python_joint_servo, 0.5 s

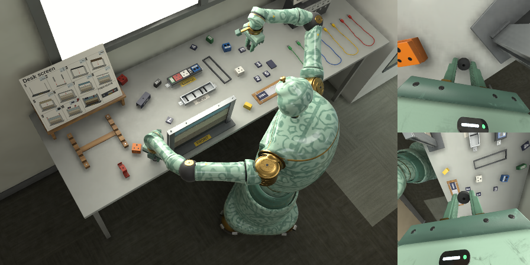R joints 146 60 -113 107 -109 126 -64, 433 -320 1135, -1 -1 -100, 90 -44 0, 26. L joints 92 32 -113 60 -103 74 -79, 599 292 767, 0 0 -100, -100 -8 0, 29. Torso joints 277. Base. Camera 117 964 2642, 17 -43 -88, -86 -50 8
right.servo_j([2.549, 1.040, -1.971, 1.860, -1.894, 2.205, -1.115])
right.gripper.move(0.026)
left.servo_j([1.598, 0.561, -1.970, 1.044, -1.791, 1.293, -1.381])
left.gripper.move(0.029)
torso.move(0.277)
base.move(0.000, 0.000, 0.000)

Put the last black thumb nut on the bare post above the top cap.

right.servo_j([2.543, 1.026, -1.978, 1.900, -1.854, 2.150, -1.038])
right.gripper.move(0.016)
left.servo_j([1.632, 0.586, -1.972, 1.094, -1.799, 1.308, -1.367])
left.gripper.move(0.016)
